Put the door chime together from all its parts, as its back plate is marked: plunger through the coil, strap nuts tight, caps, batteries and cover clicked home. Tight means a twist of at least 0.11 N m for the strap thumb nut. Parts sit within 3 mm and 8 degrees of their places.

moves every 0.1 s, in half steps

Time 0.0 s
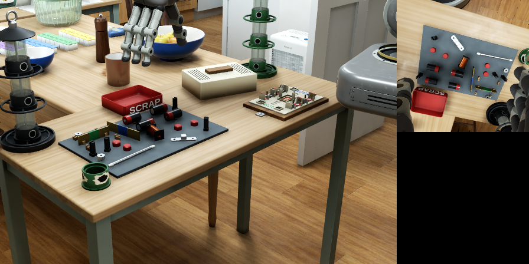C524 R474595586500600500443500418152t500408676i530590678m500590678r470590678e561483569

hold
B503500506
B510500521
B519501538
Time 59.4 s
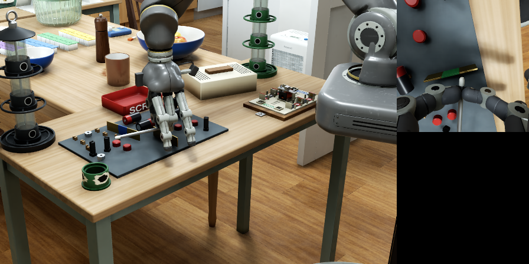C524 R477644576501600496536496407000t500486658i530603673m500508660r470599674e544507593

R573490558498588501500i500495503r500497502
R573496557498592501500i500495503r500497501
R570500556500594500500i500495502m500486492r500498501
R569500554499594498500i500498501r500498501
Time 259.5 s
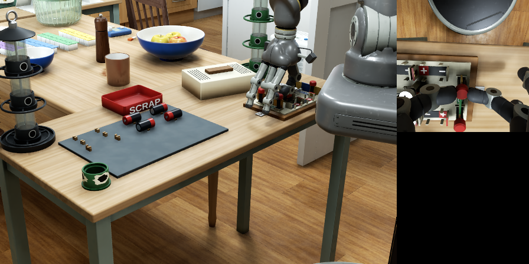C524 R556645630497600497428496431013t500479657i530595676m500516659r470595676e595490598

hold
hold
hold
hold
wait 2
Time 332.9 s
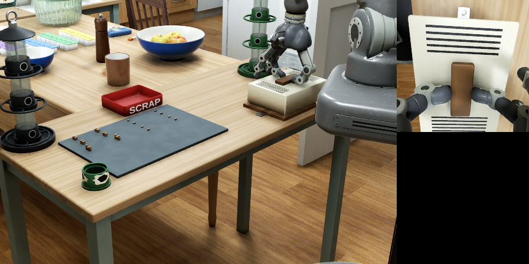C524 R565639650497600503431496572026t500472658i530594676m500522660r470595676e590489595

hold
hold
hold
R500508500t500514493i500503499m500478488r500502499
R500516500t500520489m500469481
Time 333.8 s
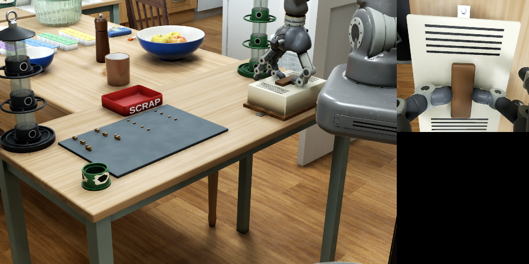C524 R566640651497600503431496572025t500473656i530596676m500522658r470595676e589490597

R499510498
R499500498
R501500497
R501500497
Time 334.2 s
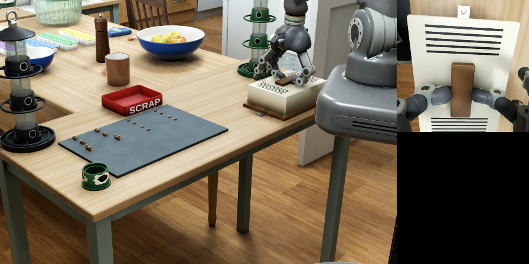C524 R565640651497600503431496572025t500473657i530595676m500521659r470595676e590490596

hold
hold
R499506498
R499512498
R499518498
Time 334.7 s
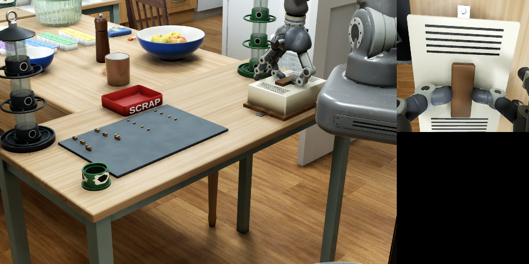C524 R566640651497600503431495572025t500473656i530595676m500522659r470595676e590490596

R499522498
R499528498
R499532498
hold
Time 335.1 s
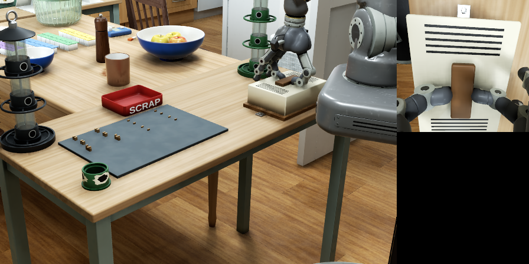C524 R566641651497600503431496572025t500473655i530595676m500522658r470595676e589490597

hold
R499512498
R501498497
R500496496
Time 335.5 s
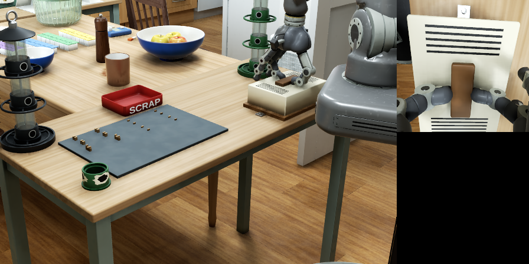C524 R566640651497600503431496572025t500473656i530595676m500521659r470595676e589490596

hold
hold
R500498500
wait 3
R500500500t500518491m500471483
Rt500508497m500487495
Rt500499500m500499500
Rt500498500m500501500
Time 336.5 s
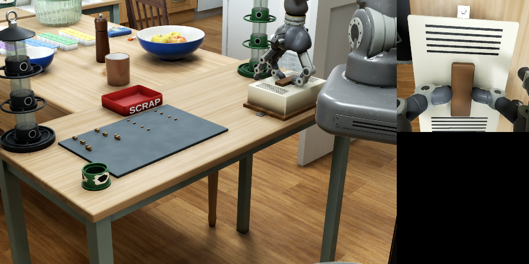C524 R566640651497600503431496572026t500472657i530595676m500522660r470595676e590490596

Rt500497500m500502500
Rt500496500m500503500
Rt500492501i500512494m500509499r500512494
Rt500494500i500520489m500509499r500517491
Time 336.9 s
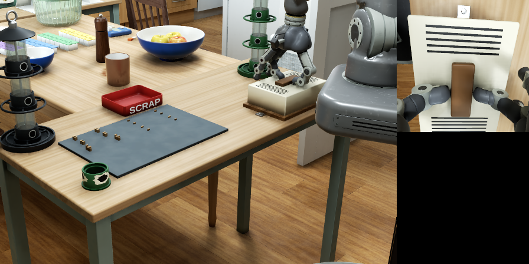C524 R566640651497600503431496572035t500468657i530597675m500527660r470597675e590490596

Rt500497501i500520488m500505500r500517490
Ri500516489r500516489
Ri500511491r500513490
Ri500507494r500510492
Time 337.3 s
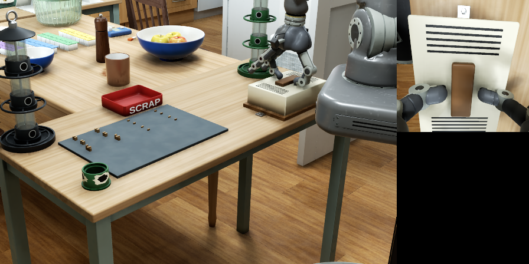C524 R566640651497600503431496572043t500465658i530621660m500532660r470619662e590490596

R500500500i500503497
R499482498t500501500
R499460498i500505496
R499434498498500496500r500501499
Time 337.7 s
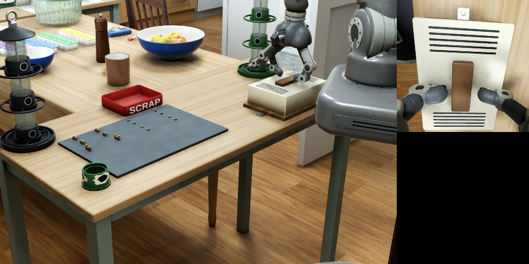C524 R565635650497600503431495572043t500466658i530621660m500532660r470624658e590488592

R500414500496500495500
R500420500494500496500i500501499
R500440500
R498466501
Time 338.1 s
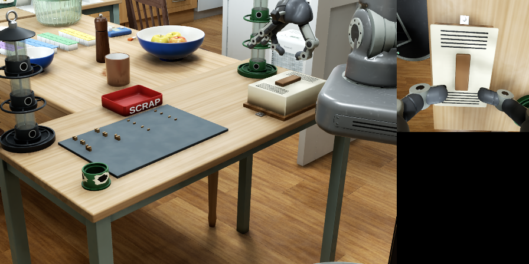C524 R566620650499600501431499572043t500466658i530625657m500532660r470624657e592484581

R498488501499500498500
hold
hold
hold
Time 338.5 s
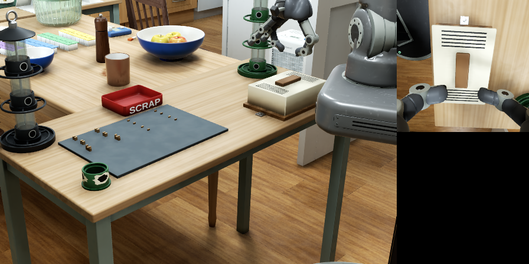C524 R565618650500600500431500572043t500466658i530624657m500532660r470625657e592484580

hold
hold
hold
hold
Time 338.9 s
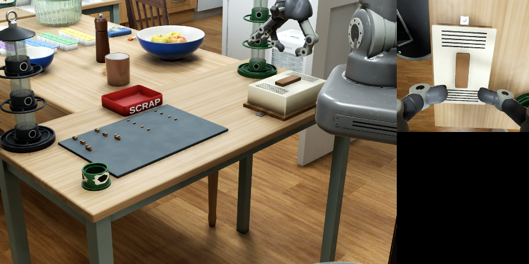C524 R565618650500600500431500572043t500466658i530624657m500532660r470625657e592484580

hold
hold
hold
hold
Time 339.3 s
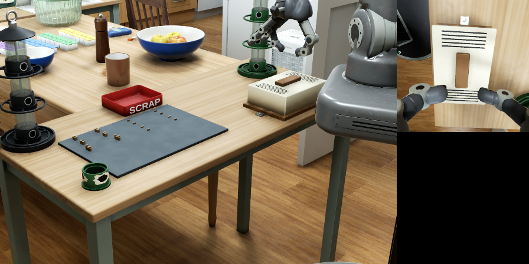C524 R565618650500600500431500572043t500466658i530624657m500532660r470625657e592484580

done
